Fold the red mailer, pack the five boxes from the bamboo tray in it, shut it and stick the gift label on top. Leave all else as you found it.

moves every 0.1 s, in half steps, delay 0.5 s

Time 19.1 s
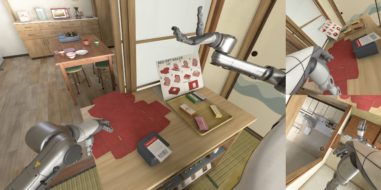C537 R545528417441420509422554469104t509490633i525612635m506613635r489613631e665582377 L454630338508599515451517414104t509510633i525388635m506387635r489387631e415594225

R495674507376506472500e502494500
R498678490380508468500e495494507
R501674469387508463500e486498514
R505656455399506461500e481498519
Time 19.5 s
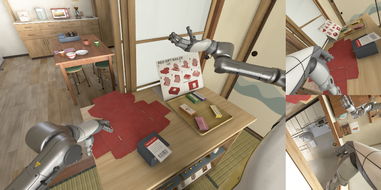C537 R544549434438460567423513437104t509490633i525612635m506613635r489613631e670580373 L454630338508599515451517414104t509510633i525388635m506387635r489387631e415594225

R510630444411504461500e475502522
R511604440423502461500e471504525
R513582439434500464500e471504525
R513564441445498468500e473504522
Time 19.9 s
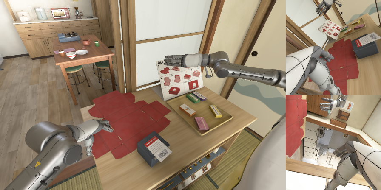C537 R543589435441536572419475447104t509490633i525612635m506613635r489613631e671580372 L454630338508599515451517414104t509510633i525388635m506387635r489387631e415594225

R514548445453496473500e476508518
R512534450460496476500
R512524458469496481500
R509514468476496486500
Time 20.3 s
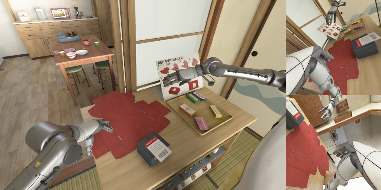C537 R546617423460584536410472466104t509490633i525612635m506613635r489613631e667581376 L454630338508599515451517414104t509510633i525388635m506387635r489387631e415594225

R509508476482496489500
R504504485491498493500
R501500494
hold
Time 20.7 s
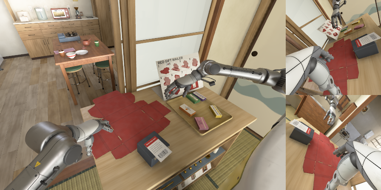C537 R550628410478597503406480472104t509490633i525612635m506613635r489613631e662582380 L454630338508599515451517414104t509510633i525388635m506387635r489387631e415594225

hold
hold
hold
hold
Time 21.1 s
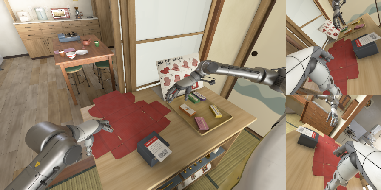C537 R551630406483598495405483473104t509490633i525612635m506613635r489613631e661582381 L454630338508599515451517414104t509510633i525388635m506387635r489387631e415594225

R502496498
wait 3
Li499500500m500502500
Li497500500m499521498r499511501
Li494500500m499547484r499545493
Li493500500m500559458r500564468
Lm501543454r501555443
Li497500500m501519466r502526449
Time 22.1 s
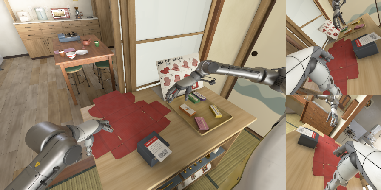C537 R551630406483598495405483472104t509490633i525612635m506613635r489613631e661581380 L454630338508599515451517414104t509510633i525388635m506387635r489387631e415594225

hold
Lm500502493r500500492
Lm500500495r500500497
Ri499500500m500498500
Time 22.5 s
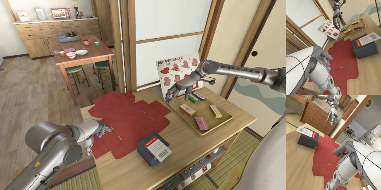C537 R551630406483598495405483472104t509490633i525612635m506613635r489613631e661581380 L454630338508599515451517414078t509510633i518388634m505444608r487443613e415594225

Ri497500500m499479498r499489501
Ri494500500m499453484r499455493
Ri493500500m500441458r500436468
Rm501457454r501445443
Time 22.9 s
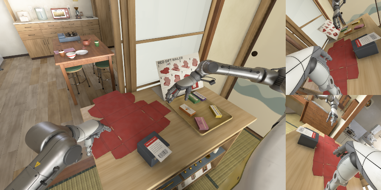C537 R551630406483598495405483472104t509490633i525612635m506613635r489613631e661581380 L454630338508599515451517414073t509510633i516388634m506453583r489457573e415594225

Ri497500500m501481466r502474449
hold
Rm500498493r500500492
Rm500500495r500500497
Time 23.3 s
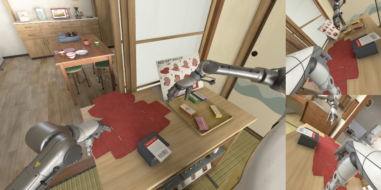C537 R551630406483598495405483472083t509490633i519612635m505566619r487569624e661581380 L454630338508599515451517414073t509510633i516388634m506453581r489457571e415594225

hold
hold
hold
hold
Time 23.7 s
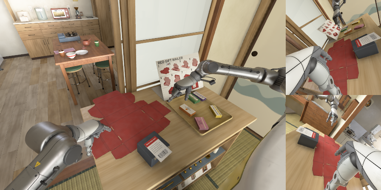C537 R551630406483598495405483472073t509490633i516612634m506547584r489543573e661581380 L454630338508599515451517414073t509510633i516388634m506453581r489457571e415594225

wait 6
R480534489500498498500t501505501i500493501 L527532506498508500500t501495501i500507501
R458570480501496496500t501508501i500490501 L551566514496514501500t501492501i500510501
R448588480501492494500t502511501i500488501 L556584522496518503500t502489501i500512501
R456582489501488496500t502511500i500489500 L542582522498520502500t502489500i500511500
R465576493502486498500t502509500i500489497 L527578520500520502500t502491500i500511497
R471574498502484500500t502509496i500489493 L513574518500520500500t502491496i500511493
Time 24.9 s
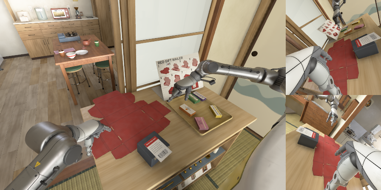C537 R551630406483598495405483472074t509490633i516612634m506547581r489543571e661581380 L454630338508599515451517414073t509510633i516388634m506453581r489457571e415594225

R476572504502480500500t502509493i500490490 L503572520500520500500t502491493i500510490
R481566507502480500500t503510490i500491491 L497568521500520500500t503490490i500510491
R486540504t503510491i500496495 L498542512t503490491i500504495
R496514501500496500500t501504495i500496498 L500514502t501496495i500504498
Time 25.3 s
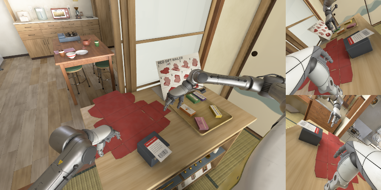C537 R542645404487599494407486467055t510501634i516599636m506547581r489543571e651593383 L463645342509599511441514421055t511499634i516401636m506453581r489457571e418605233

Rt500502497i500497499 L501498496502500502500t500498498i500503500
Rt500500499
Rt500501500 L500498500500500500500t500499500i500502500
Rt500503500i500499500 Lt500497500
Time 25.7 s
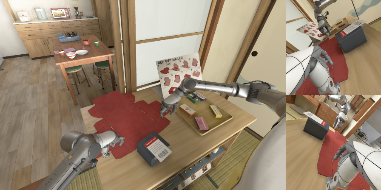C537 R537662405488599493412486454033t514515626i517583625m506547581r489543571e640603384 L464662347511599509429514431033t514485626i517418625m506453581r489457571e421610241

Rt500500501 Lt500499500
R500502498t500505500i501494499m500500498r500500499 L502500498t500497500i501504499m500500499r500500499
R499516496t500501500i500500501m500500499r501500500 L504516497t500499500i500500499r501500500
R497532494t500502499i500497499 L506532501i500502499
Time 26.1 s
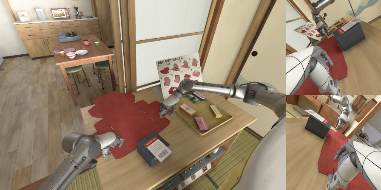C537 R536663404488599493413486453029t514518622i517580623m506547581r489543571e640603384 L465662347510599510429514431029t514482623i517421624m506453581r489457571e421610241

R497532496t500501500i499503501m500500501r500500501 L504534501t500498499i499498500r500500501
R498522498i500502500 L502522500
R500510498 L500510498
Li500499500
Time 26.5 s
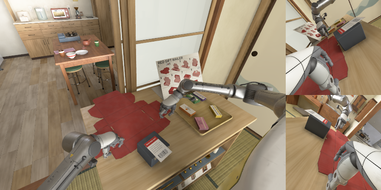C537 R536663405488599493413486453026t515520623i517578623m506547580r489543571e640603384 L464663347510599510429514431026t515480623i517422624m506453581r489457571e421611241

Lt500500501
hold
L502502500
R495502493 L509500503t500501502
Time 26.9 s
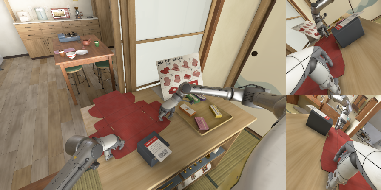C537 R536669404488599493413486453024t515523622i517578624m506547580r489543572e638606383 L465669347511599510429514431024t515478622i517422623m506453580r489457572e423613242

R488500488 L513498508
hold
R495500493t500500501
R492500487500502502500 L492502499502504500500t500498501
R485500480500506502500t500502501 L479502497502506500500t500497501
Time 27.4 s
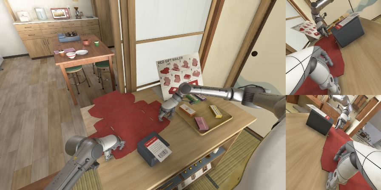C537 R536669404489599493413487453024t515523622i517579624m506547580r489543572e638606383 L465669347510599510429514431024t515477621i517421623m506453580r489457572e423613242

R482502474500506500500t501504501 L471502496500506500500
R480502473500506500500t501505501 L471502496500506498500
R480504475498508502500t501506500 L471502496500508498500
R482504472498508502500t501507500 L471502496502508500500t500499500
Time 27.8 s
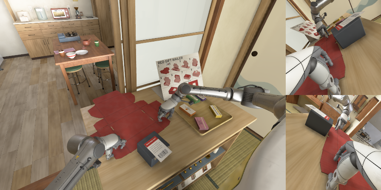C537 R534669403489599493412487454027t515520622i517579624m506547580r489543572e638607383 L466668348510599509429514431026t515479622i517421623m506453580r489457572e423614243

R482504472498506502500t502508500 L471502496500508500500
R484504474498506502500t502509500 L473502494500506500500
R494504487 L476502491
R506500499t502508499 L480498491
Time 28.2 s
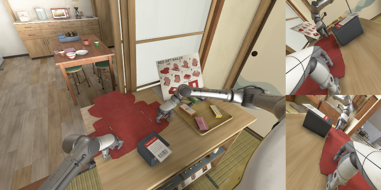C537 R531668399489599495410487457028t514518623i517579624m506547580r489543572e638608382 L461668348511599509426514435024t515477623i517421623m506453580r489457572e421610244

R506478513t501506499 L480476499t500498500
R496456529500502500500 L474456516
R475458550500504500500t500497500 L464458542500496500500t500501499
R460478567500506500500t499495500 L453478566500490500500t500501500
